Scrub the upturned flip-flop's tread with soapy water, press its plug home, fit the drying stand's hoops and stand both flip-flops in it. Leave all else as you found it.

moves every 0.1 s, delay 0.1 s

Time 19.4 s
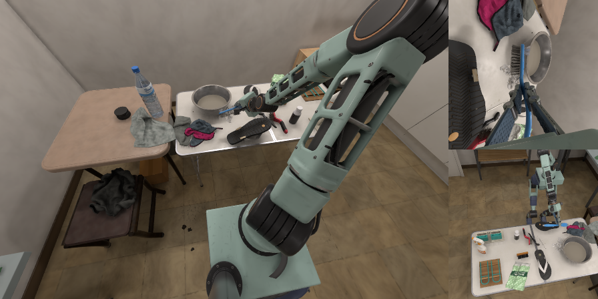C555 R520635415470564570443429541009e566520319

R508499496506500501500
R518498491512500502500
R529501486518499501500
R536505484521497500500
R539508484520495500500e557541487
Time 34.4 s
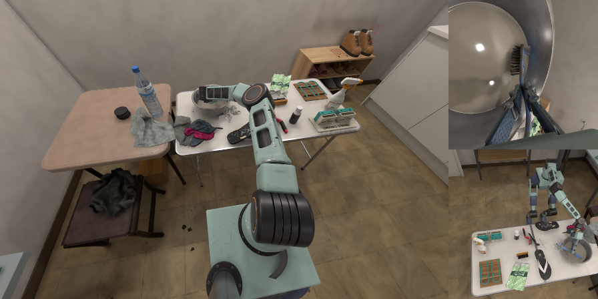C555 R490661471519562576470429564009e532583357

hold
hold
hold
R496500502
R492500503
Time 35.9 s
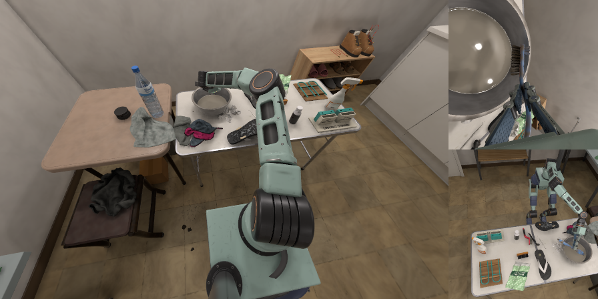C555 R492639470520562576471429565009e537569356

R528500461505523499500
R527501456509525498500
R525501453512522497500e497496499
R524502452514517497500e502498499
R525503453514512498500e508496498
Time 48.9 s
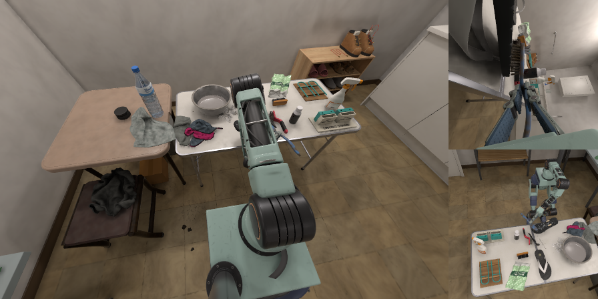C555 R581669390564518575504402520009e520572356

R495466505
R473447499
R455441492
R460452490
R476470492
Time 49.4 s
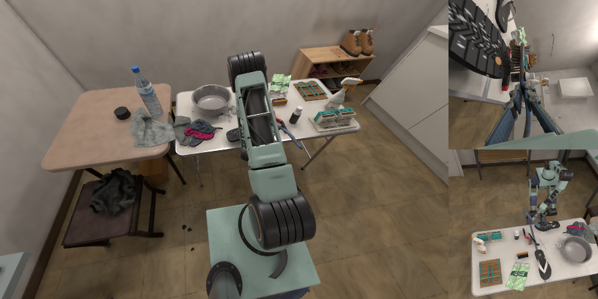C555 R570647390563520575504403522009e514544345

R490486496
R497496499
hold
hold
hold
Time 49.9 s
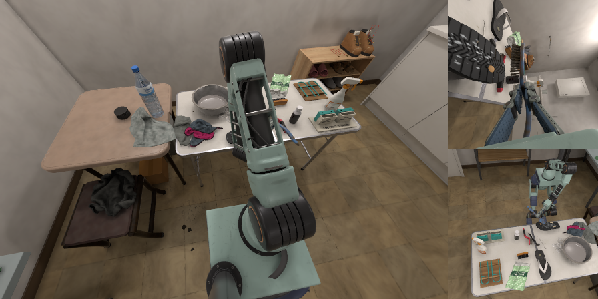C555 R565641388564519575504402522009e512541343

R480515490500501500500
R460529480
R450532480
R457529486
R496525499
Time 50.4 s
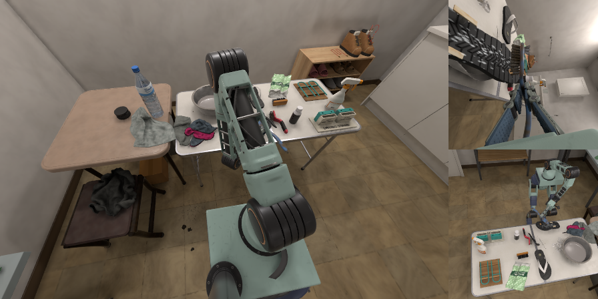C555 R552651382564519574504402522009e502551345

R538522510
R558521515
R557523514
R554526514
R554527514
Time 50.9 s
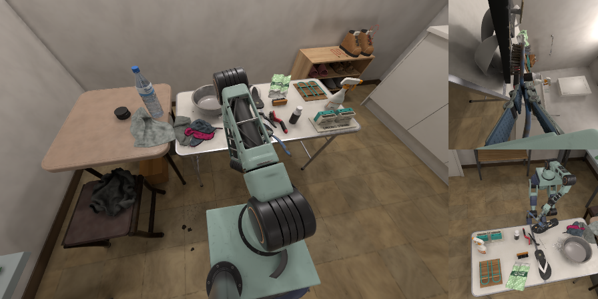C555 R569663387564518575504402520009e512568354

R542522510
R523511506
R506488505
R494463505
R473442499
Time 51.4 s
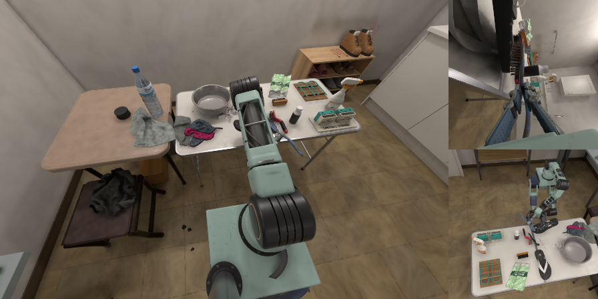C555 R584668391564519574504402521009e519571355

R453439490
R437465480
R432498474
R437519477
R454526486
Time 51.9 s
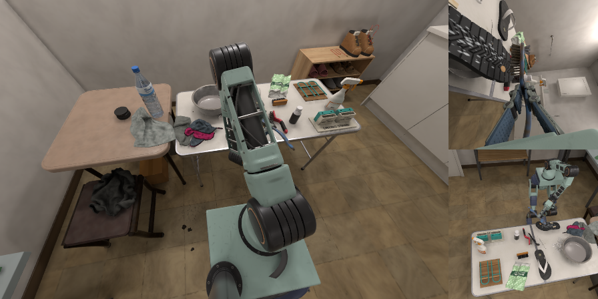C555 R555649383564520574504403522009e499551344

R497526499
R538523510
R556522515
R557523514
R555527514
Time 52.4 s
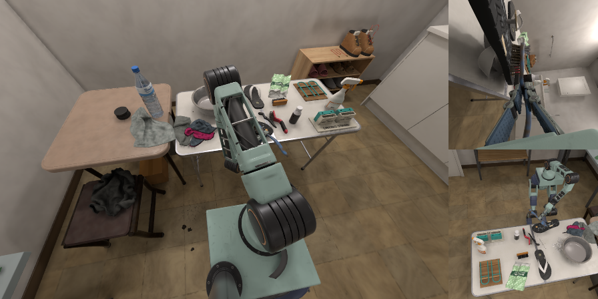C555 R561660385564518574504402520009e502563350

R555528514
R539522509e520522509
R523511505
R506488505
R495464505
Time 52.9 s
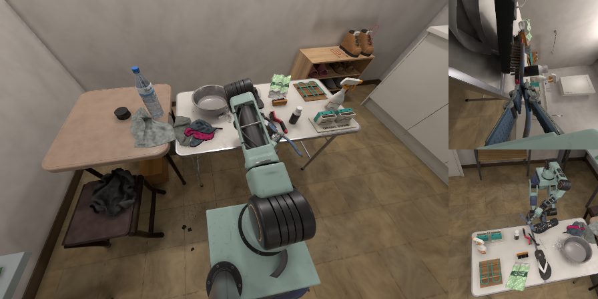C555 R584670391564519574504402521009e515572355

R473443499
R451439490
R436465480
R433500475
R438520478
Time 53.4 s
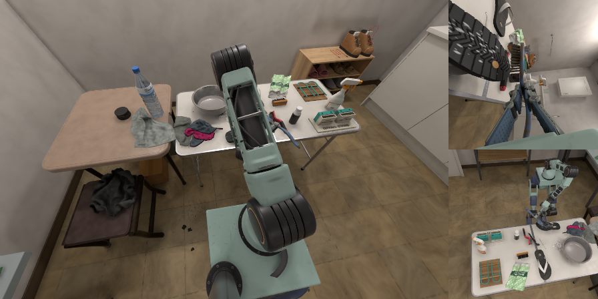C555 R562648386564520574505403522009e500549344

R452527484
R496526498
R538523511
R558522515
R556523514
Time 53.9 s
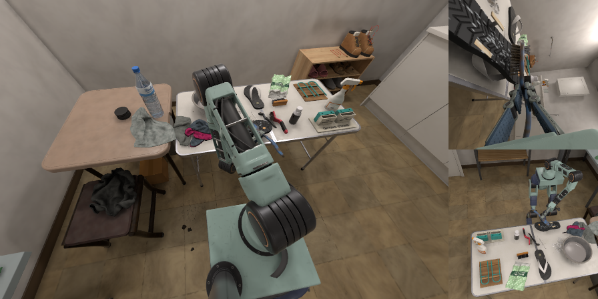C555 R558660384564518574504402521009e499563349

R555527514
R553527513e529530514
R541522509e521524509
R523511506
R507487505
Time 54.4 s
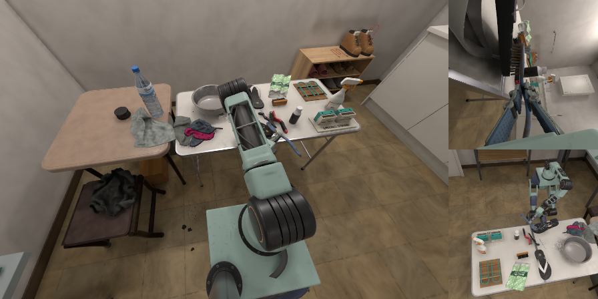C555 R582670390564518574504402520009e511575354

R495463505
R473443499
R454437491
R455451488
R469472490
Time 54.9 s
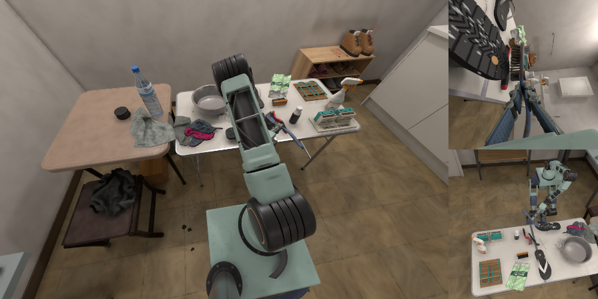C555 R571646389564520574505403522009e504545343

R485488496
hold
R500500500
hold
hold
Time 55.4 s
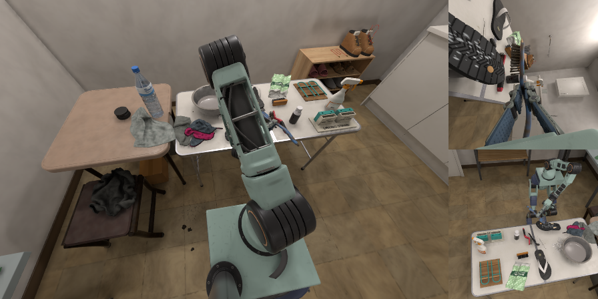C555 R565641387564519574504402522009e501542340

R477514492501508500500
R454529484501515500500
R444533485500512500500
R455531491
R498526499
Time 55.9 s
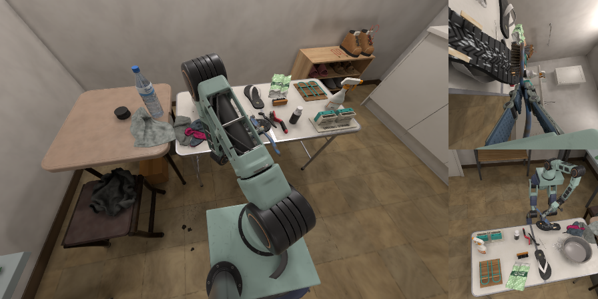C555 R547653382575519564507402520009e490550339

R539523505
R558521507499500500500
R556522505498502500500
R553525506496505500500
R551525506495507500500
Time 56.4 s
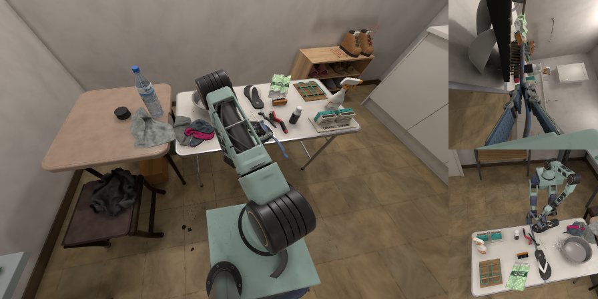C555 R570665385577519561508402520009e498567349

R537519505496505500500
R522509504
R507487507
R496463510
R474444506500499500500
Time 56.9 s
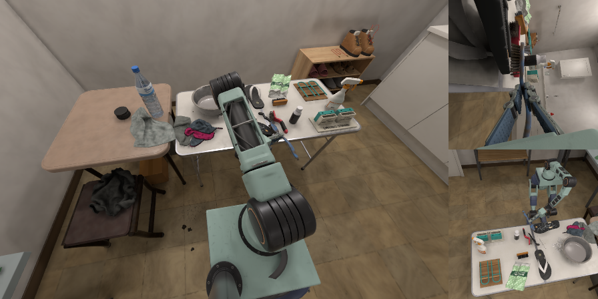C555 R580665388580521557509403523009e505568351

R452440498502497500500
R439467486503495500500
R434499479504494499500
R440520484
R453526492501499499500
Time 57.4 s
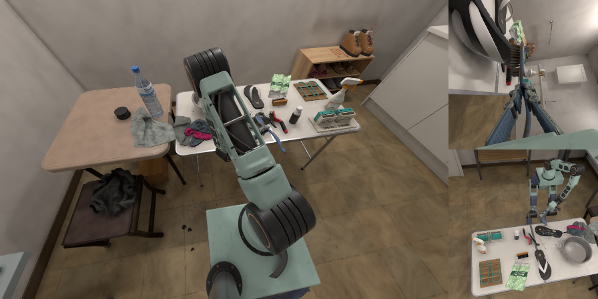C555 R549651382575519564507402520009e489550338

R496526499
R539524504
R559523507499500501500
R556523506498502500500
R553523506497506500500
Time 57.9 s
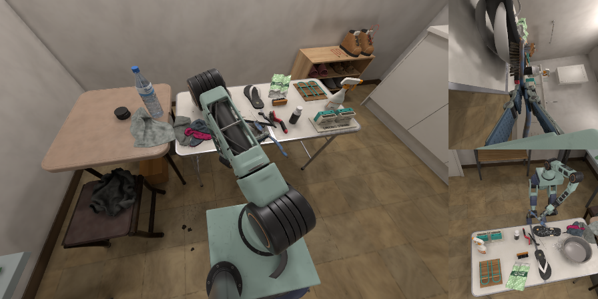C555 R564663384575519563507402520009e493565346

R550522506496508500500
R537516505
R522506504499502500500
R507485507
R494462510500500500500
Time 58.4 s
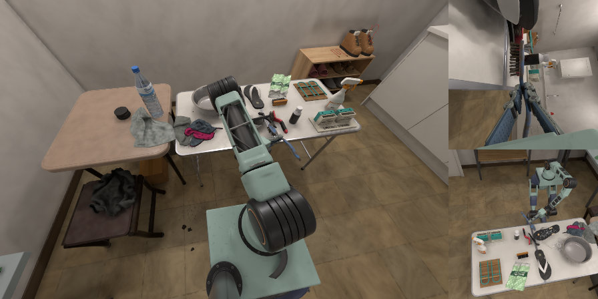C555 R581668387580520557508403523009e503569351

R473443505501498501500
R456438498502497500500
R458452492503495499500
R472473490503494499500
R486489495503496499500
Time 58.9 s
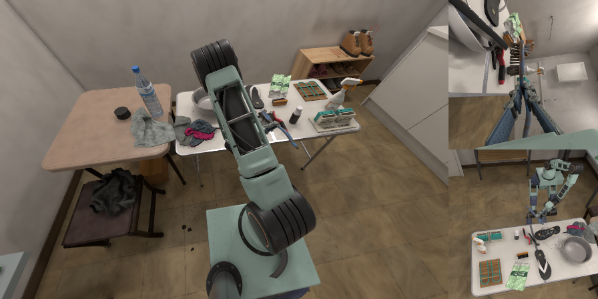C555 R564642386575520563508403521009e496542338

R495497498
hold
hold
hold
hold
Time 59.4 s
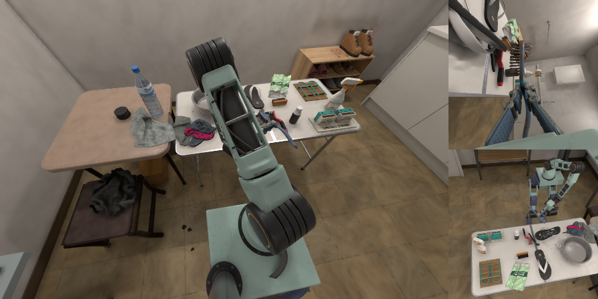C555 R563642386575518564507402520009e495543338

R493497511497500499500
R484494522494501497500
R476492531490501494500
R471491536487501493500
R468490538486501494500
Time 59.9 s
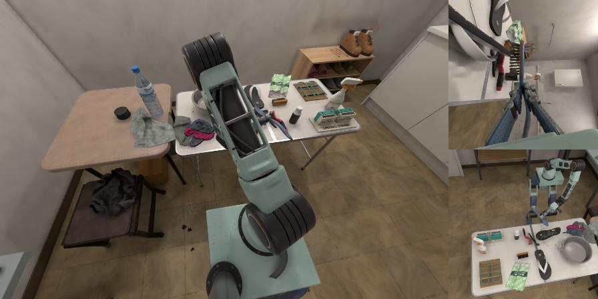C555 R553639398577521560500406533009e494539335

R466489538485500495500
R466490538484499496500
R470492537484499498500
R475494533487498499500
R482496525491498500500
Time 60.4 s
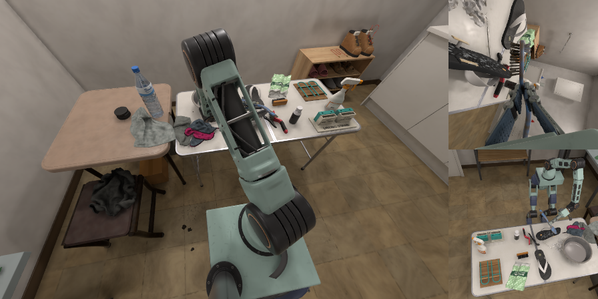C555 R536634418578533553496419558009e495538334

R489498515495498500500
R495499508497499500500
hold
hold
hold
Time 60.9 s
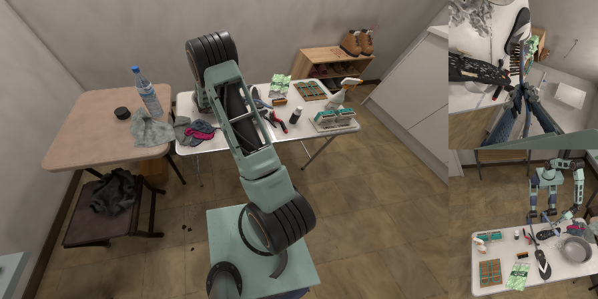C555 R533633422577536552495422562009e496538335

hold
R510502499495495489500
R520505498490489479500
R522508497489488476500
R519508495491490479500
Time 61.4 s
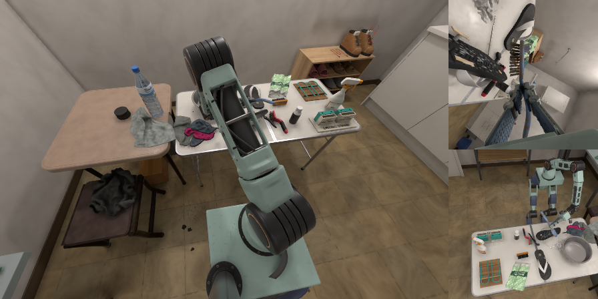C555 R540635421578523558469434568009e493543337

R514514493495493487500
R508518490498497495500
R506516488
R505511487
R506506485
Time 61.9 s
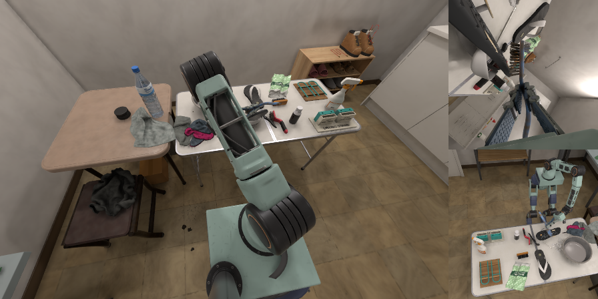C555 R545642417576516562456442569009e490550339

R506503484
R506501484
R506501484
R506501485
R505501486
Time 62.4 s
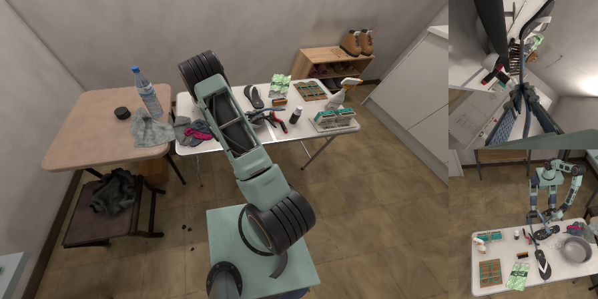C555 R548644407576517562457442569009e489549338

R505501486
R505500487
R505498488
R504494490
R503484493
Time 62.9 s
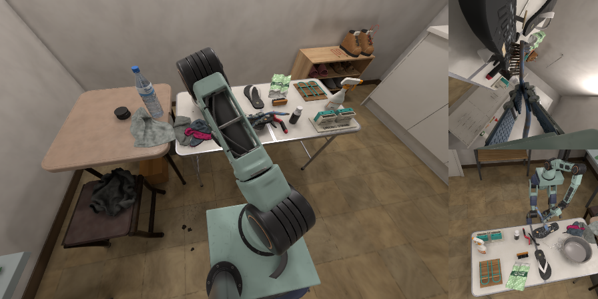C555 R551643401576517562457442569009e489547337

R504477496501500502500
R509480498506499507500
R515489499512498512500
R522499500517497518500
R526506500521496523500
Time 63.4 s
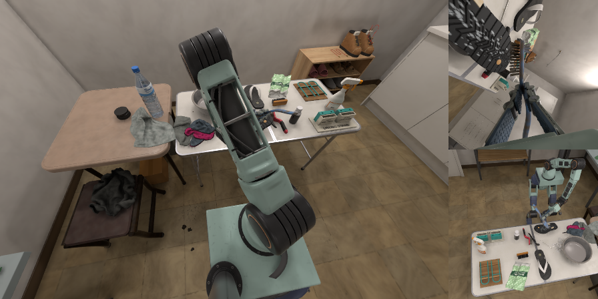C555 R556635400573519566464429560009e494537333

R528509500522495525500
R526510500522495525500
R522508500519496521500
R516506501514497516500
R510503500509499510500
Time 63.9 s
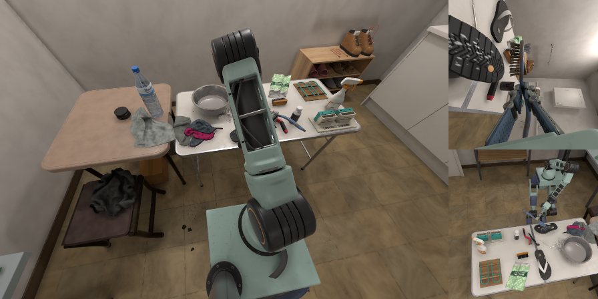C555 R569639400559519578497404526009e508540341

R506501500504500505500
hold
R501500500501500501500
R500500500
hold
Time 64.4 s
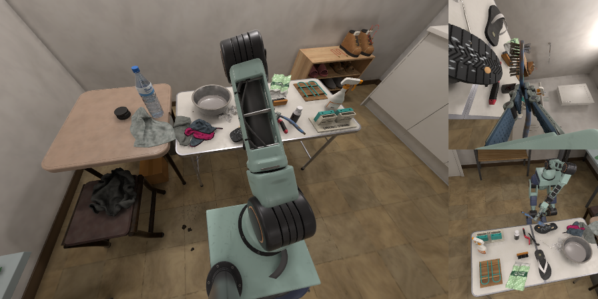C555 R572640400557519580504402520009e513541344

hold
R490498508498499497500
R479495518497498495500
R469493526495498493500
R464493530494498492500
R461493533494498492500
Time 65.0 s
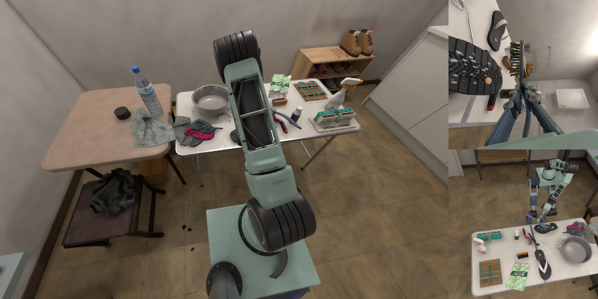C555 R564638407556518580497403524009e508540341

R460493535493498492500
R461494534492498493500
R462495534491498493500
R463497534490498494500
R463498535489498495500
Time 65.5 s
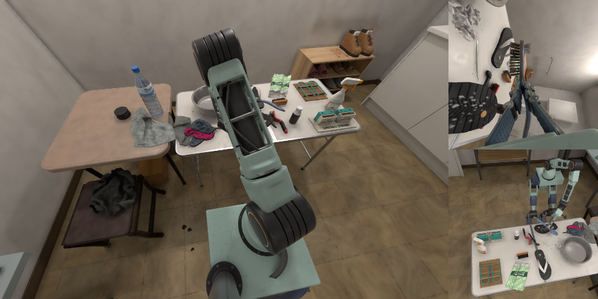C555 R540635427557523579481410539009e497539336

R463498535488497496500
R462498536487497497500
R463500535487496499500
R464501535486495500500
R464501536486494500500
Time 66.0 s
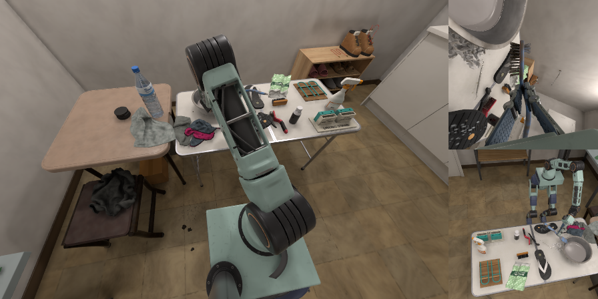C555 R519635446554538575475423558009e496543338

R463502536486493501500
R462503535486491503500
R462504534487490504500
R463505533488489505500
R465510531490489505500
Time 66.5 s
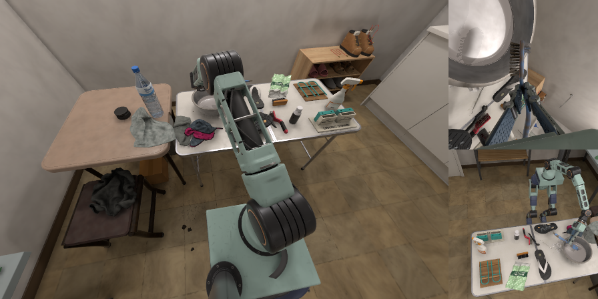C555 R498636465541559569468439572009e502556347

R477520521494492504500
R490533510498495502500
R497539503
R500541500
R499536500
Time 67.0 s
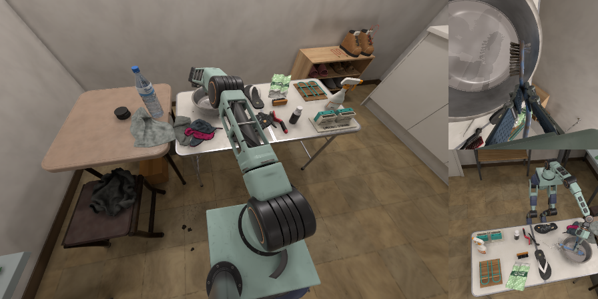C555 R489651473531567568464443573009e503573352

R500528500
R500518500
R500509499
hold
R500500500
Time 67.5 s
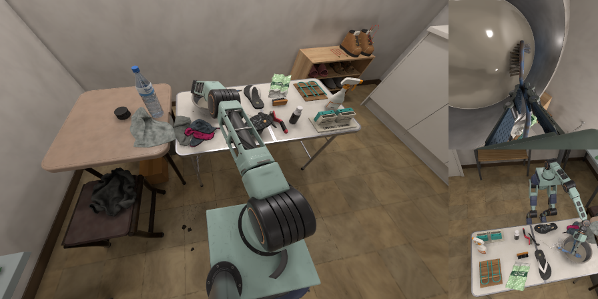C555 R489662473532566568464443573009e502580352

hold
hold
R496500501
R493500501
R498496499
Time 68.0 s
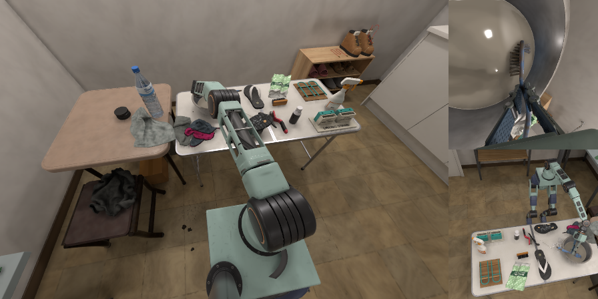C555 R489662473531567568464442573009e502581352

R505488499
R507472500
R504459499
R502451498
R504454496500501499500
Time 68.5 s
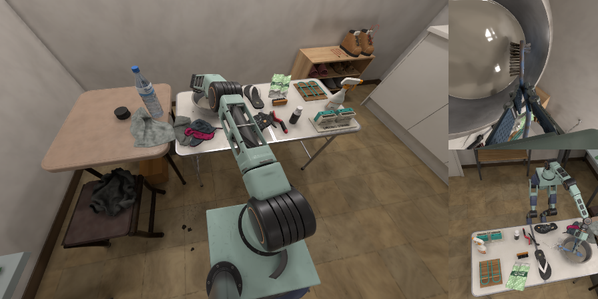C555 R489648473531566568463442573009e504568351

R510465486501507498500
R516477472502513496500e491470487
R522486462505517494500e483472484
R528491456508520493500e480478484
R532494456511521492500e478487485
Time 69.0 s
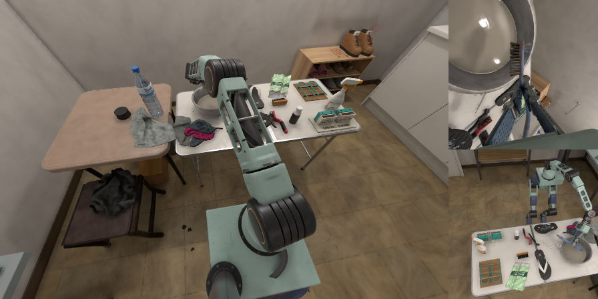C555 R498634460548560564474440576009e500551344

R534495457514521490500
R535498459518518490500
R535501460521513490500
R534505461522508492500
R534508461522503495500
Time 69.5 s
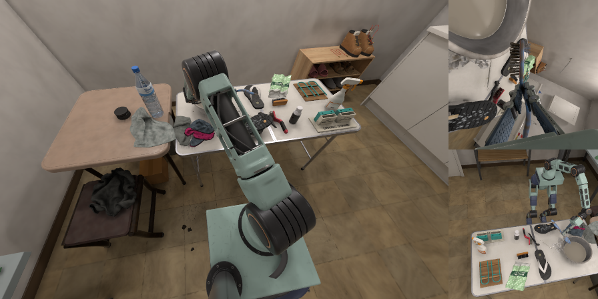C555 R517633437574532560485421560009e488550337

R533512461520498498500
R532514461517496501500
R531516461515494504500
R531517460513493506500
R529516460510492508500
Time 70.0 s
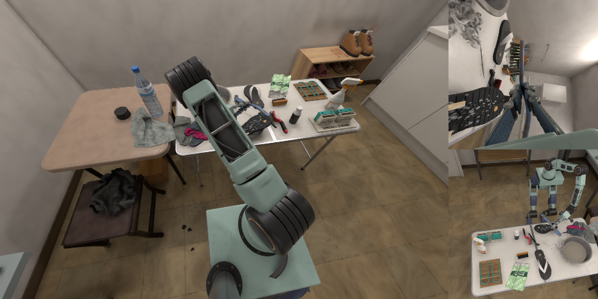C555 R535641416570510571484406530009e481552334

R530517460509492509500
R530516461507493510500
R530516461506493511500
R523515469505495509500
R514514481503497506500
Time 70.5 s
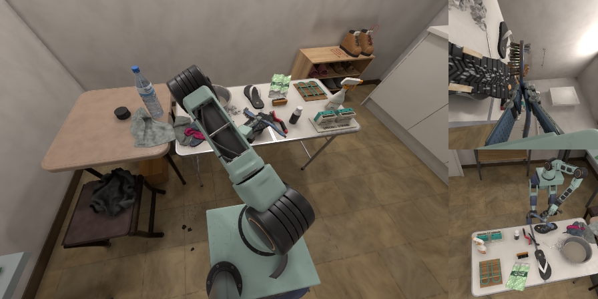C555 R551649394556511582497401515009e482560339

R507511491
R502507497
R500504500
hold
hold
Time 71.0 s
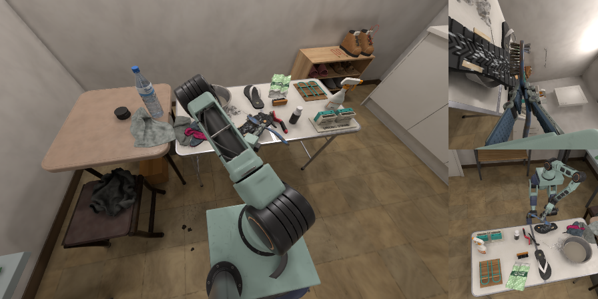C555 R554653391555511583501401513009e483565340

hold
R512499500495498484500
R527500502491497471500
R545509516494497478500
R557518530
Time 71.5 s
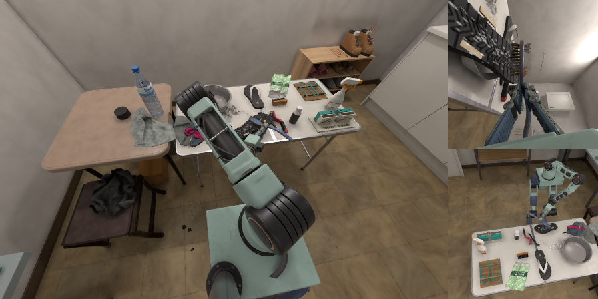C555 R562654392554503584475405520009e484577344

R556521531e535532522
R543519525
R523512514
R508505505
hold
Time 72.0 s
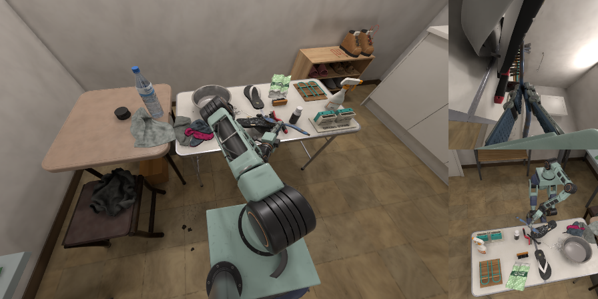C555 R583662405554502584472406519009e496589350

hold
hold
R506506504
R513510509
R517512511499500499500
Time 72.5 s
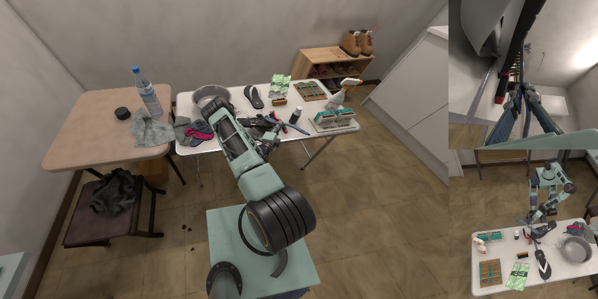C555 R585663406554502584473406519009e499591352

R516510510
R514509507
R513507504
R508505502
hold
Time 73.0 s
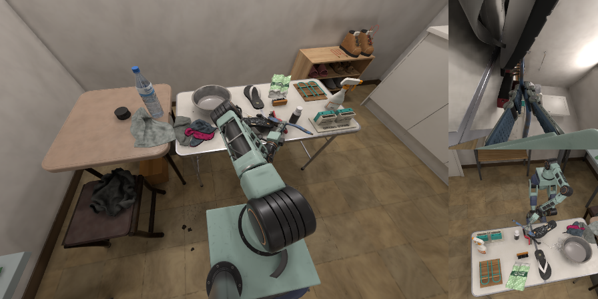C555 R593667410554502584473406519009e505595353

hold
hold
R504504502
R508505505
R506500504
